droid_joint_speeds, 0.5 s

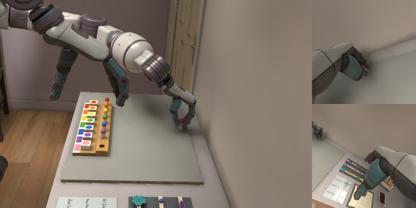R joints 42 94 14 108 90 -77 19, 617 -560 389, 0 0 -100, 100 0 0, 119, tips 21 -14 152, 30 130 154, 6 130 155. L joints 113 13 -91 70 47 -76 80, 931 -64 53, 0 0 -100, -97 -26 0, 7, tips 21 -45 153, 34 -71 155, 8 -72 154. Torso joints 385. Base. Camera 691 -1271 722, 10 89 -44, 99 -7 8

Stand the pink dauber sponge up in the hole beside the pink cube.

[-0.01, 0.00, 0.00, 0.00, 0.00, 0.01, 0.00, 0.00, 0.000, 0.000, 0.000, 0.000, 0.000, 0.000, 0.000, 0.000, 0.000, 0.02, 0.01, -0.01, 0.48, -0.03, -0.31, 0.34, 1.00, 0.000, 0.000, 0.000, 0.000, 0.000, 0.000, 0.000, 0.000, 0.000, 0.001, 0.000, 0.000, 0.000]
